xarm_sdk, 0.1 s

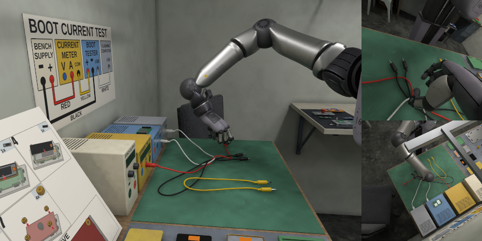R 359 -333 888, -14 -28 -95, -66 74 -12, 14, tips 15 21 90, 14 58 91, 5 36 63, -8 34 55. Base. Camera 557 522 1200, -8 -96 -26, -100 8 -1
arm.set_servo_cartesian([359.1, -332.9, 887.7, -172.6, -16.6, -140.1])
arm.set_gripper_position(147)
arm.move_thumb(14.5, 20.7, 90.3)
arm.move_index(14.4, 57.8, 91.2)
arm.move_middle(4.7, 36.5, 62.5)
arm.move_ring(-8.3, 33.7, 55.2)
base.move(0.0, 0.0, 0.0)

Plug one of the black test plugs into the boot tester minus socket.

arm.set_servo_cartesian([329.6, -349.9, 879.7, -177.0, -22.4, -156.7])
arm.set_gripper_position(152)
arm.move_thumb(14.6, 20.6, 90.7)
arm.move_index(14.5, 58.3, 91.4)
arm.move_middle(5.2, 36.5, 62.2)
arm.move_ring(-8.3, 33.7, 55.3)
base.move(0.2, 0.0, 0.0)
